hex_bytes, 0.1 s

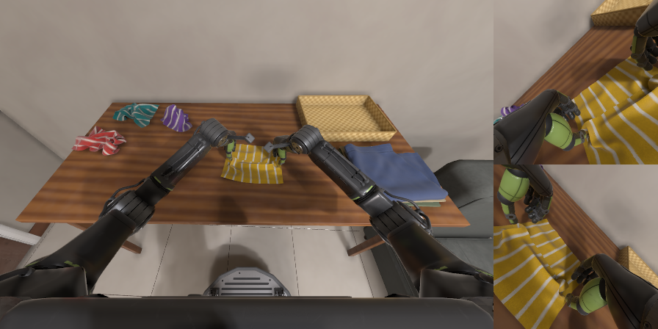R 126 544 455, 0 100 -1, -23 1 97, 28, tips 15 26 124, 21 69 125, 4 69 125, -13 68 121, -28 70 109. L -64 542 484, 0 100 -1, -14 -1 -99, 29, tips 15 -24 124, 21 -68 125, 4 -68 125, -13 -68 122, -27 -70 109. Base. Head 0 52. Camera 1352, 0 79 61, 100 0 0

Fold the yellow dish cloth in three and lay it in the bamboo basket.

7EC83C8007FA7F3825C1F8008008008007EA8057FA7F18008008008008008008008007C580180A7FE809C038077ED7FF800800800800800800800800800800800800800800800800800
